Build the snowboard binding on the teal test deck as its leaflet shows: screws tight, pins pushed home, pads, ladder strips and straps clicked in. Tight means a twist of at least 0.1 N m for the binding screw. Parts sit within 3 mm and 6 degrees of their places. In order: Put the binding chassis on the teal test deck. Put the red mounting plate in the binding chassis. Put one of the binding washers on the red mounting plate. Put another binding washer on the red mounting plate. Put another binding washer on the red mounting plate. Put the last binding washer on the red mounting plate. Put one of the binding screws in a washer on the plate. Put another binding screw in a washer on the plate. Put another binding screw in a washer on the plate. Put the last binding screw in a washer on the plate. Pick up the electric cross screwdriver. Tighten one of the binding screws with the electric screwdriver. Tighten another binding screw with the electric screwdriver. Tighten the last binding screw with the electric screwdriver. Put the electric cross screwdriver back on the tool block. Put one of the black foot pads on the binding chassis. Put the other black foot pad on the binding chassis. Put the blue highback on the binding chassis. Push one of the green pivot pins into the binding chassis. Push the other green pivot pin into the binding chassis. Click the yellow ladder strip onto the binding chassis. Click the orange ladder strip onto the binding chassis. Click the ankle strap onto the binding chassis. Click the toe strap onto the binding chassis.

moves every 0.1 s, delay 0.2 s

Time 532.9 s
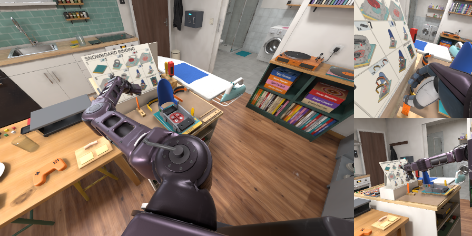C545 R436612415469587539578500563024t513521604i520558605m506558605r491534555l482533550e446568316 E422546

R501506497
R500514496500501501500
R500517496
R500517497e504508503
R500516498
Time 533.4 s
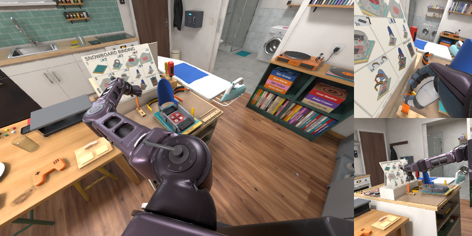C545 R436615414469587539578500563024t513521604i520558605m506558605r491534555l482533550e446570315 E422546

R501513498
R501508498
hold
R501499499
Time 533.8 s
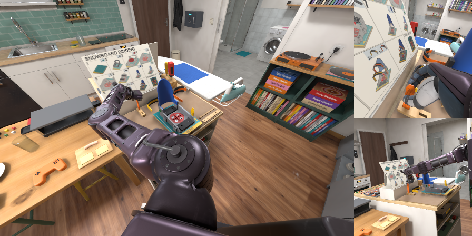C545 R436623414469587539578500562024t513521604i520558605m506558605r491534555l482533550e448574316 E422546

Rt500506500i500496500m500495500
hold
Ri500496500m500494500
Rt500505500i500496500m500494500
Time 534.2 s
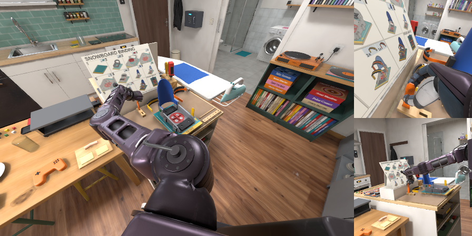C545 R436624414468587539578500562020t513524605i520556605m506555606r491534555l482533550e448575316 E422546

Rt500504500i500496500m500494500
Rt500504500i500495500m500494500
Rt500505500i500495500m500494500
Rt500505500i500495500m500494500
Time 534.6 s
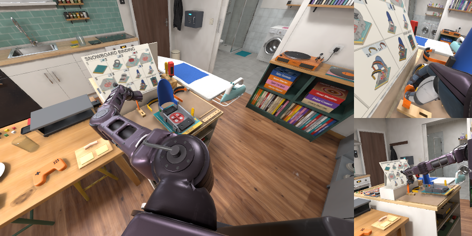C545 R436624414468587539578500562008t513529605i520551605m506548606r491534555l482533550e448575316 E422546

Rt499500500i500495500m500499499
Ri500495500
Rt500505498i500499499m499496498
Rt501511497i499499499m499494498r500500499l500500499
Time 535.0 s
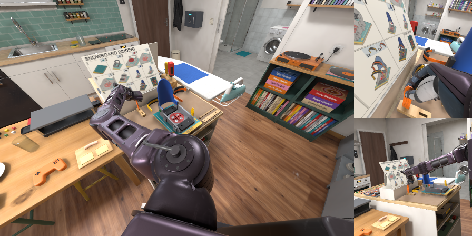C545 R436624414468586539578500562003t513530605i520546606m506545606r491534555l482533550e448574316 E422546

Rt502515495i499498498m499492497r500500497l501500498
Ri499496498
Rt501512496l501501498
Rr500500498l501500498
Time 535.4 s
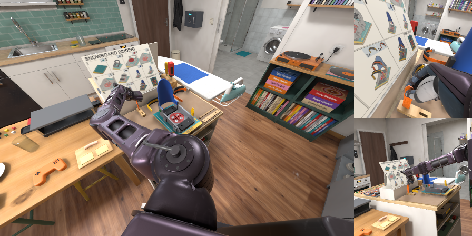C545 R436624414469587539578500562000t513532605i520546605m505545606r491534553l482533548e448575316 E422546

Rr500500498l500500498
R501497498
R501492499r500500498l500500498
R500486499
R501481498
